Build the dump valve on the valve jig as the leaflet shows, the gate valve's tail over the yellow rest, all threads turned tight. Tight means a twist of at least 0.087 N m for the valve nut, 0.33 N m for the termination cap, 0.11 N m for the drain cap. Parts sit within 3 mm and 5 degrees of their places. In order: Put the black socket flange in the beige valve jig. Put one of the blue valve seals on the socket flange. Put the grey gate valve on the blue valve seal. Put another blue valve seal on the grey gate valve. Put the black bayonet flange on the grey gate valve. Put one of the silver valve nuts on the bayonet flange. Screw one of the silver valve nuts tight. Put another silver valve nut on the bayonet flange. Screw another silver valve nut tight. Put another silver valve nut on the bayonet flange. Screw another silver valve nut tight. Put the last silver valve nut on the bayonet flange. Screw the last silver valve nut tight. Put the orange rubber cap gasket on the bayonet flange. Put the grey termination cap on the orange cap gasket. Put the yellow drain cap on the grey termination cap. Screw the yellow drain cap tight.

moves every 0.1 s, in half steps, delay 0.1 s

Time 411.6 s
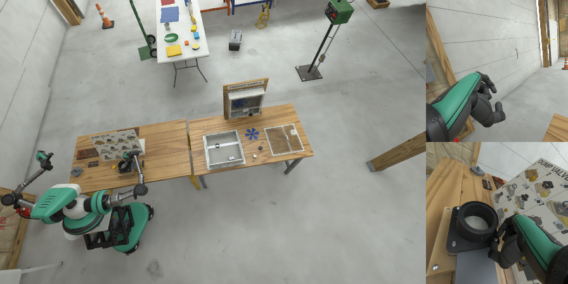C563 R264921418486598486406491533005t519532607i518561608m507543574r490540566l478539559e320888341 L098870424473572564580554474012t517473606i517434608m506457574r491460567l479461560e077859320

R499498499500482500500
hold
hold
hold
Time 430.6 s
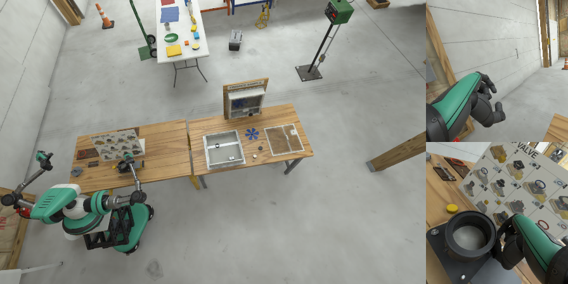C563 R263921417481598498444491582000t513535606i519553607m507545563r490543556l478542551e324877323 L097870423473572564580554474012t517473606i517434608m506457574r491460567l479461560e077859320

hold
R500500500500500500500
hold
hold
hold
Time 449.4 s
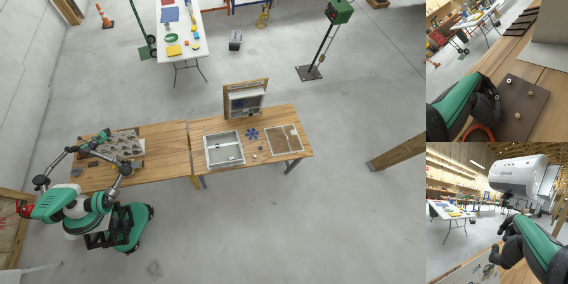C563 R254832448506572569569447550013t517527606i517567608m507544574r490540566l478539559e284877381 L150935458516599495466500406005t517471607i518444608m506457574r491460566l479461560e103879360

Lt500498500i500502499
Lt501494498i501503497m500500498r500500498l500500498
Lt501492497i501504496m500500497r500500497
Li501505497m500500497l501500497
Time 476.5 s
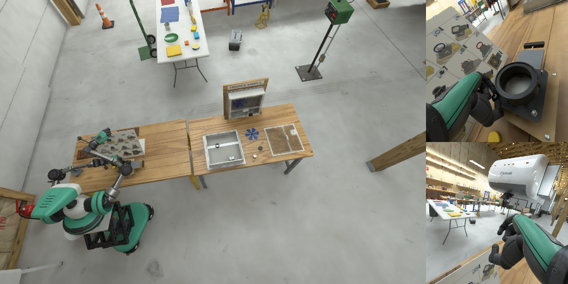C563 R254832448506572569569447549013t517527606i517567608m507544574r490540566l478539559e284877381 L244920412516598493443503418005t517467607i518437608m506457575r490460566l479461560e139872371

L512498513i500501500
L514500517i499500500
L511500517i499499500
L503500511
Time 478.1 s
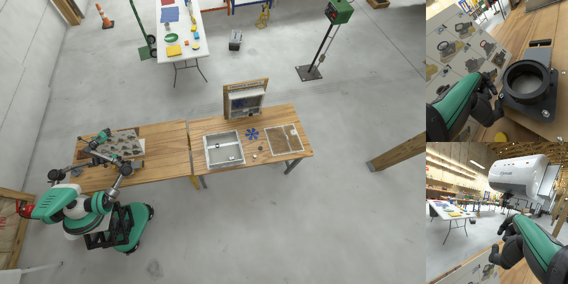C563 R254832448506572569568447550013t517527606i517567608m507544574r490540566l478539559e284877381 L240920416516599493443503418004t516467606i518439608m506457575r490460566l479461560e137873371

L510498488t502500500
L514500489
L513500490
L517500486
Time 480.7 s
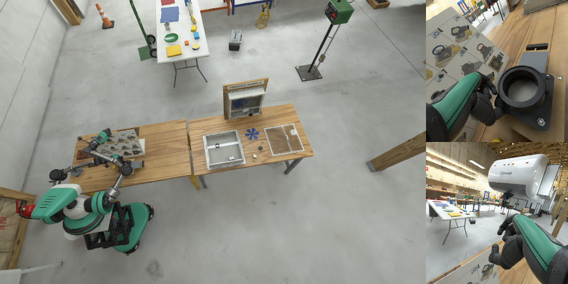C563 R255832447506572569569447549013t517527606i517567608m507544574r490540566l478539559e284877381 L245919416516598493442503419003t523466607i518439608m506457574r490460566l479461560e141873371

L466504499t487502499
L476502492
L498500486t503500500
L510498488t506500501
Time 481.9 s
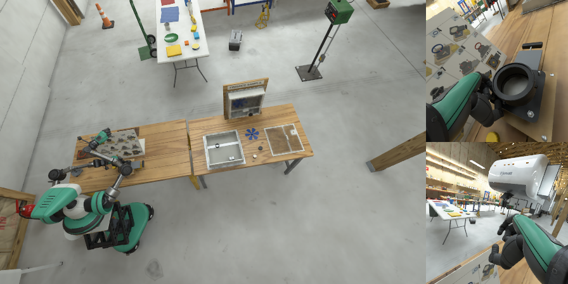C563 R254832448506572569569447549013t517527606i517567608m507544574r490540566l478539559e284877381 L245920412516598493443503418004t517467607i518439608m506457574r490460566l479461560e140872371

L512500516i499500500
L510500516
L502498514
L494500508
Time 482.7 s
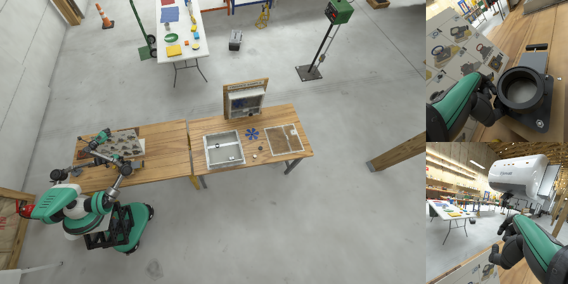C563 R255832447506572569569447549013t517527606i517567608m507544574r490540566l478539559e284877381 L245919416516598493442503418004t522467607i518439608m506457574r490460566l479461560e142874371

L478502515t495499499
L476502515t493499499e482496498
L472502508t492500499
L470502501
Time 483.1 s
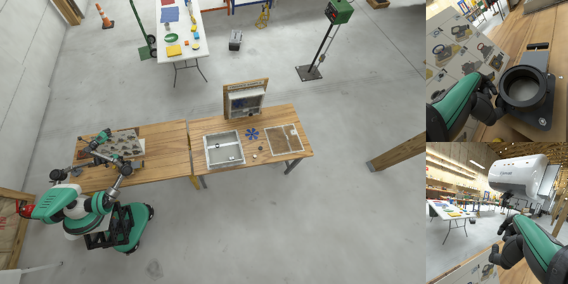C563 R255832447506572569569447549013t517527606i517567608m507544574r490540566l478539559e284877381 L244920416516598493442503418003t525466607i518439608m506457574r490460566l479461560e141873371

L469502496t490501499
L480500488t493500499
L499498484t499500500
L510498488t502500501
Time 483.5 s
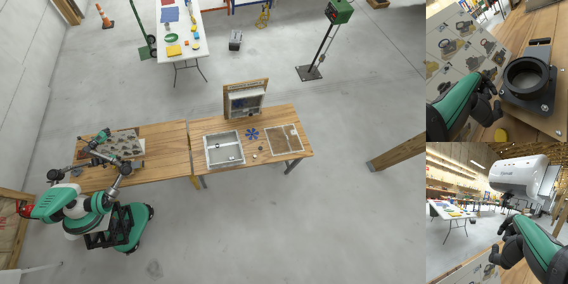C563 R253832448506572569568447550013t517527606i517567608m507544574r490540566l478539559e283877382 L239920415516598493443503418004t515467606i518439608m506457574r490460566l479461560e136873371

L514500489
L513500490
L517500486
L517500483i500502499
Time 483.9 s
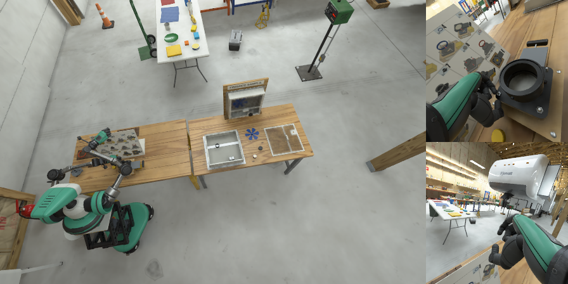C563 R254832448506572569568447550013t517527606i517567608m507544574r490540566l478539559e284877381 L241920414516598493443503418005t517467607i518437609m506457575r490460566l479461560e137872371

L516500485
L513500490
L513500502
L512500513i500501500
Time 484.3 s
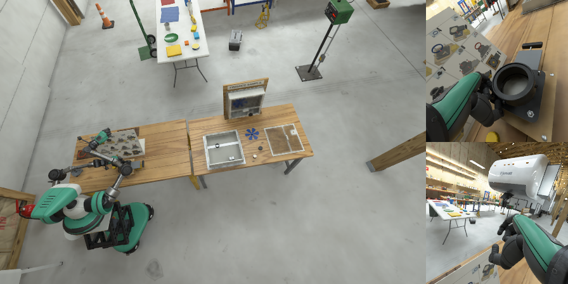C563 R254832448506572569569447549013t517527606i517567608m507544574r490540566l478539559e284877381 L245920412516598493443503418004t517467607i518439608m506457574r490460566l479461560e140872371

L514500517
L511500517
L503500511
L494500508
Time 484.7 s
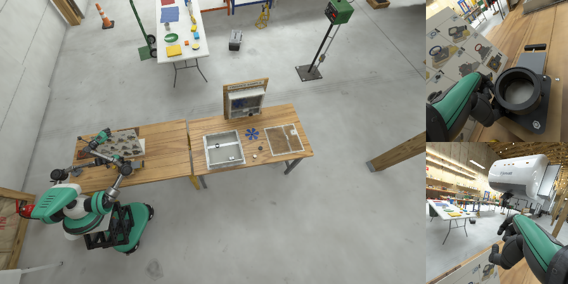C563 R254832448506572569569447550013t517527606i517567608m507544574r490540566l478539559e284877381 L247920415516598493443503418004t517467607i518439608m506457574r490460566l479461560e143873371

L487498510
L484500510
L483502511e489496500
L483504514t496500499e492496500
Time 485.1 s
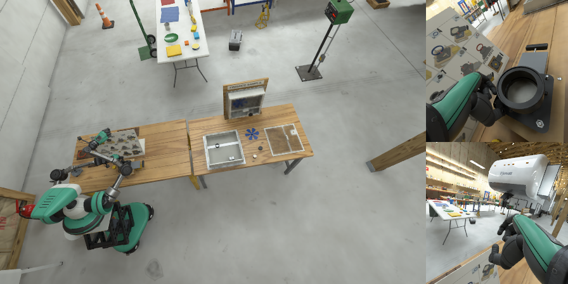C563 R255832447506572569569447549013t517527606i517567608m507544574r490540566l478539559e284877381 L246919416516598493442503418004t521467607i518439608m506457574r490460566l479461560e143874371

L480502516t494500499
L476502515
L472502508
L470502501t489500499
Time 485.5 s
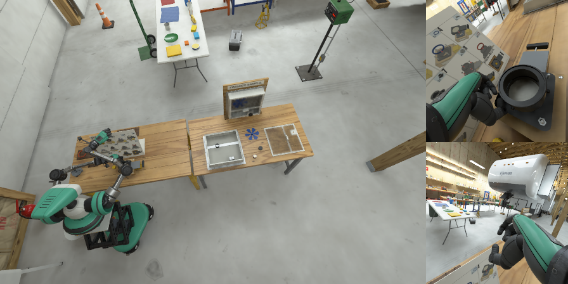C563 R255832447506572569569447549013t517527606i517567608m507544574r490540566l478539559e284877381 L244920416516598493442503418004t525467607i518439608m506457574r490460566l479461560e141873371

L470502498t488500499
L483500485t496500500
L499498484t502500501
L512498486
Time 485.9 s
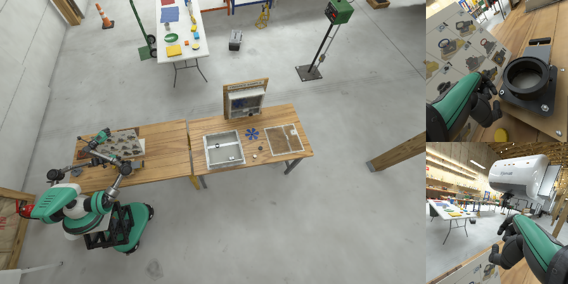C563 R253832448506572569568447550013t517527606i517567608m507544574r490540566l478539559e283877382 L239920415516598493443503418004t514467606i518439608m506457574r490460566l479461560e136873371

L514500489t503500500
L512500492
L512500492
hold
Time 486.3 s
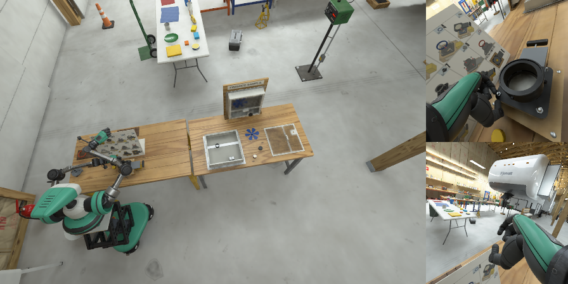C563 R254832448506572569569447550013t517527606i517567608m507544574r490540566l478539559e284877381 L241920414516598493443503418005t517467606i518437609m506457575r490460566l479461560e138873371

hold
hold
Li500503498
L502500496i501503498
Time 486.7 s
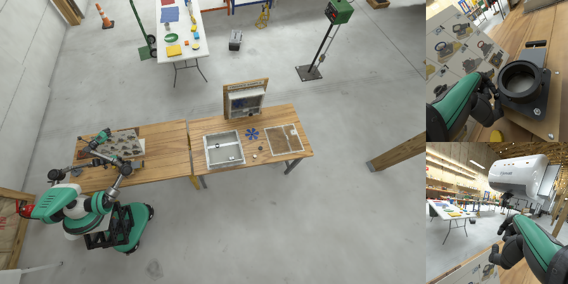C563 R254832448506572569569447550013t517527606i517567608m507544574r490540566l478539559e284877381 L242920413516598493443503418005t517467606i518437609m506457575r490460566l479461560e138873371

L506500492i501504498
L509500489
L512500486
L514502489i500505498
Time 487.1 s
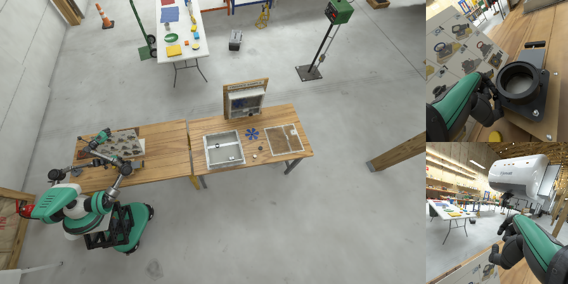C563 R254832448506572569569447550013t517527606i517567608m507544574r490540566l478539559e284877381 L243920412516598493443503418005t517467606i518437608m506457575r490460566l479461560e139872371

L514500498
L512498510i500500501
L512500516
L509500519i499498501
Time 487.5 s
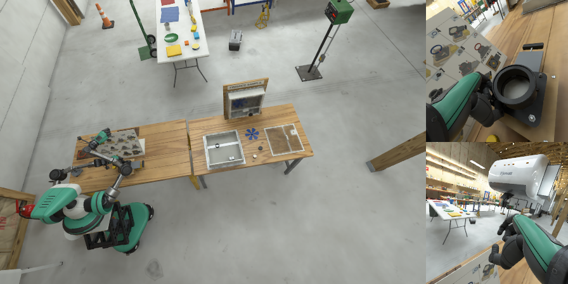C563 R254832448506572569569447549013t517527606i517567608m507544574r490540566l478539559e284877381 L246920413516598493443503418003t517467606i518441607m506457574r490460566l479461560e142873371

L502500514i500499500
L494500508
L487500510
L484500510
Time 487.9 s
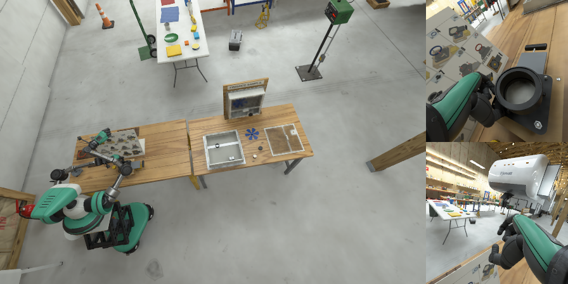C563 R254832447506572569569447549013t517527606i517567608m507544574r490540566l478539559e284877381 L246920415516598493442503418004t519468606i518439608m506457575r490460566l479461560e143874371

L484502512e487494498
L483502514t496500500
L480502516t494500500
L476502515
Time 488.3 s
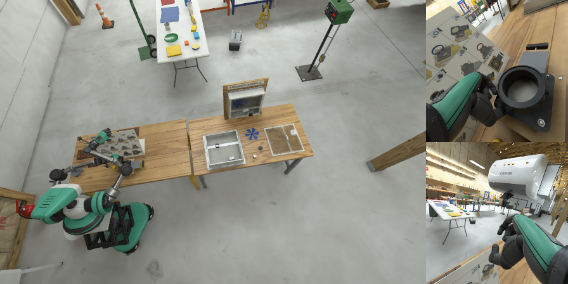C563 R255832447506572569569447549013t517527606i517567608m507544574r490540566l478539559e284877381 L245920416516598493442503418004t523467607i518439608m506457575r490460566l479461560e142873371

L472504508
L470504501
L476502495t491498498
L489500483t499499499
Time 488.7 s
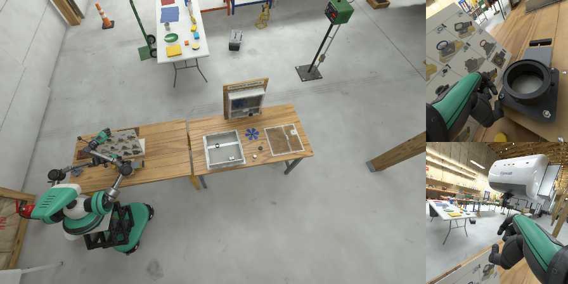C563 R254832448506572569568447550013t517527606i517567608m507544574r490540566l478539559e283877382 L240920416516598493443503418004t515467606i518439608m506457575r490460566l479461560e137873371

L500498483t502500500
L507498487
L512498492
L516500490
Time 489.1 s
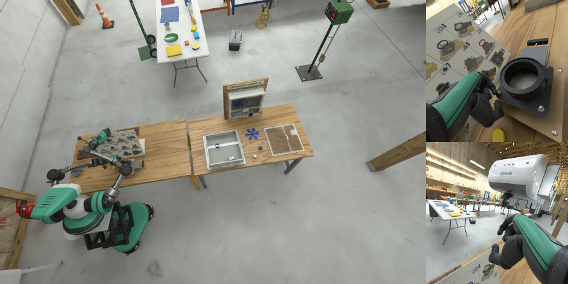C563 R254832448506572569569447550013t517527606i517567608m507544574r490540566l478539559e284877381 L240920414516599493443503418004t517467606i518439608m506457575r490460566l479461560e137872371

L519500488
L520500484
L517500483
L514500489
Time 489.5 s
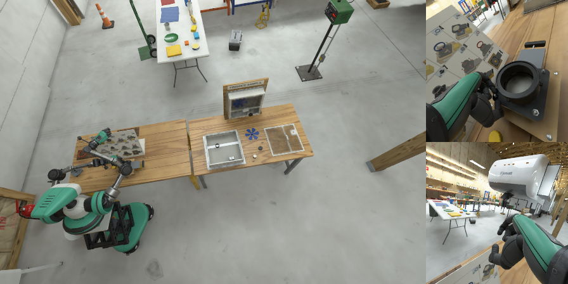C563 R254832448506572569569447550013t517527606i517567608m507544574r490540566l478539559e284877381 L243920413516598493443503418005t517467606i518437608m506457575r490460566l479461560e139872371

L513500502
L512498513
L512500516
L511500517
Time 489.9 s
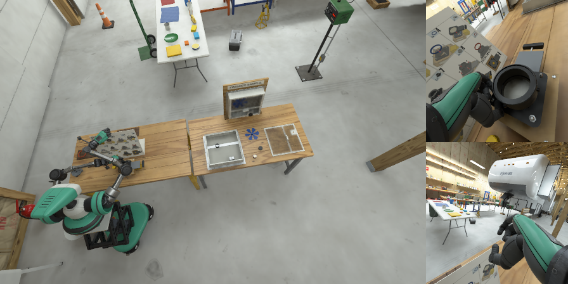C563 R254832448506572569569447550013t517527606i517567608m507544574r490540566l478539559e284877381 L246920413516598493443503418004t517467606i518439608m506457575r490460566l479461560e142873371

L502500514
L493498510
L486498508
L486500508
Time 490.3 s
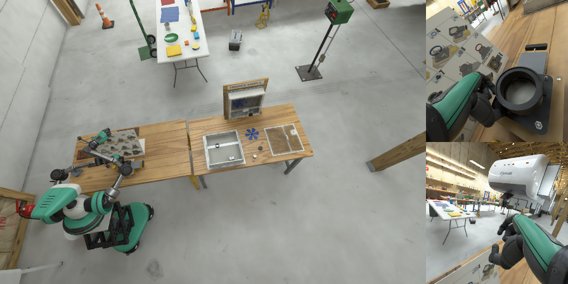C563 R254832447506572569569447549013t517527606i517567608m507544574r490540566l478539559e284877381 L246920416516598493443503418005t519468606i518439608m506457575r490460566l479461560e143874371

L486504511
L483502514t496500500
L478502515t494500500
L476502515
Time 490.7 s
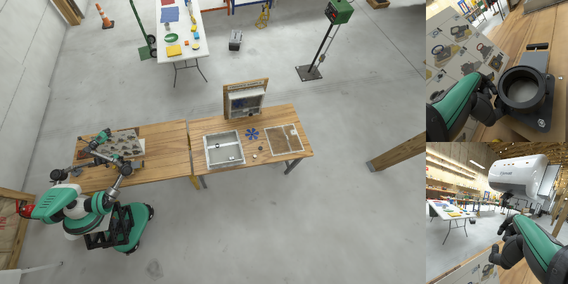C563 R255832447506572569569447549013t517527606i517567608m507544574r490540566l478539559e284877381 L245920416516598493442503418004t524467607i518439608m506457575r490460566l479461560e142874371

L472504508e479494498
L469504499
L469504496t490501499
L485500487t495499499
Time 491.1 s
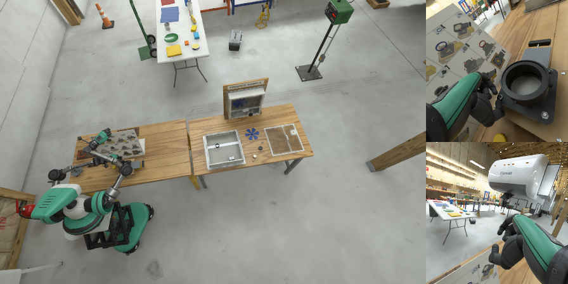C563 R254832448506572569568447550013t517527606i517567608m507544574r490540566l478539559e284877381 L240920416516598493443503418004t516467606i518439608m506457575r490460566l479461560e137873371

L499498484t500499500
L509498486t502500500
L513498490
L514500492
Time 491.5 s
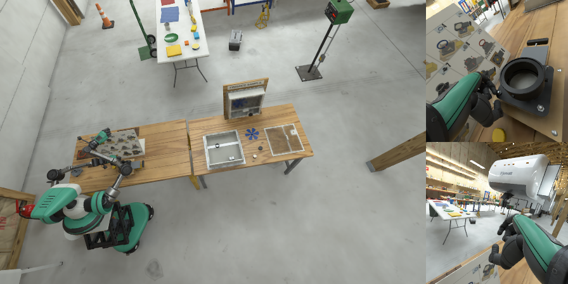C563 R254832448506572569569447550013t517527606i517567608m507544574r490540566l478539559e284877381 L240920414516599493443503418004t517467606i518439608m506457575r490460566l479461560e137872371

L517500486
L520500484i500501500
L517500483
L514500489i500503499
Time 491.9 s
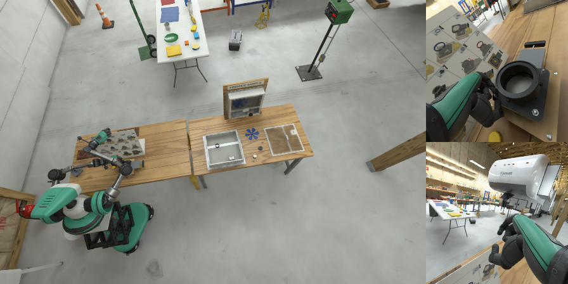C563 R254832448506572569569447550013t517527606i517567608m507544574r490540566l478539559e284877381 L243920412516598493443503418005t517467606i518437608m506457575r490460566l479461560e139872371

L513500502
L512500513i500501500
L512500516
L511498517
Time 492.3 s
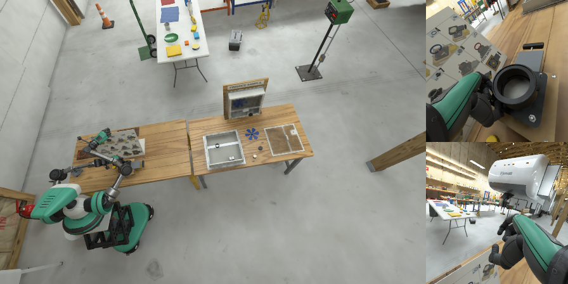C563 R254832448506572569569447550013t517527606i517567608m507544574r490540566l478539559e284877381 L246920413516598493443503418004t517467606i518439608m506457574r490460566l479461560e142873371

L502498514
L493500510
L486500508
L486502508
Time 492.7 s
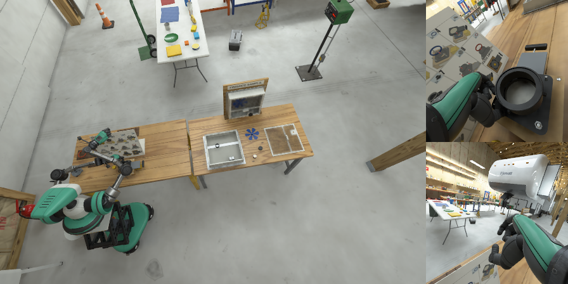C563 R254832447506572569569447549013t517527606i517567608m507544574r490540566l478539559e284877381 L246920415516598493442503418005t519468606i518439608m506457574r490460566l479461560e143874371

L488504508
Lt496500501
Lt495500501
Lt494500501
hold
L488504511t493500500
L483504514t492500500
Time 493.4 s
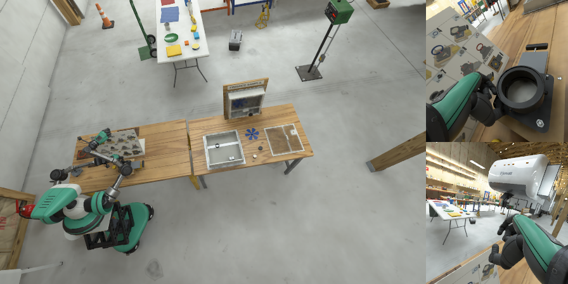C563 R255832447506572569569447549013t517527606i517567608m507544574r490540566l478539559e284877381 L246920416516598493442503418004t521467606i518439608m506457574r490460566l479461560e142874371

L477504516
L474504516t490501500e486496500
L470504512t489501499
L467504503t488502499
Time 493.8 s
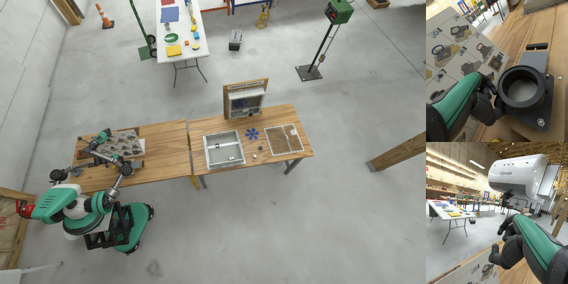C563 R255832447506572569569447549013t517527606i517567608m507544574r490540566l478539559e284877381 L245920416516598493442503419003t523466607i518439608m506457574r490460566l479461560e141874371

L466504499t487501499
L482500487t497500499
L499500484t504500500
L510498488t506500500
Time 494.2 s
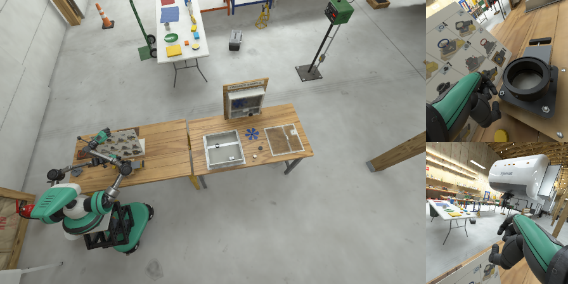C563 R253832448506572569568447550013t517527606i517567608m507544574r490540566l478539559e283877382 L239920415516598493443503418004t511468606i518439608m506457574r490460566l479461560e136873371

L514500489t505500500
L513500490
L516500488
L516500485
